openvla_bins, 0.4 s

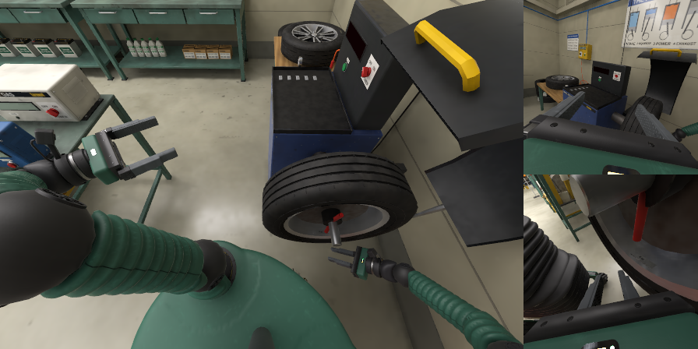R 316 356 845, -70 3 72, 47 -73 49, 34. L -245 -91 462, 80 -45 39, 59 72 -38, 110. Base. Camera 1489, 0 -56 -83

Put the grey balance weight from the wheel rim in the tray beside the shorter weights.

125 114 149 126 130 127 78 128 128 128 128 128 128 255 128 128 128
